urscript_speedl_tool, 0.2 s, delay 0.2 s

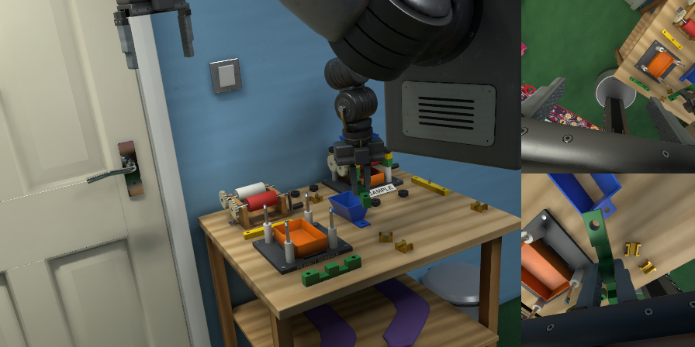R 186 480 1136, 0 100 0, 100 0 2, 18. L -190 93 926, 0 100 0, 71 0 70, 110. Base. Camera 611, -4 34 94, 99 12 0

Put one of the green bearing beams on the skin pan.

speedl(in_tool([0.035, -0.171, -0.029, 0.02, 0.03, -0.65]), a=5) # right
rq_move(233) # right
speedl(in_tool([0.000, 0.000, 0.000, 0.00, 0.00, 0.00]), a=5) # left
rq_move(0) # left
set_base([0.000, 0.000, 0.00])
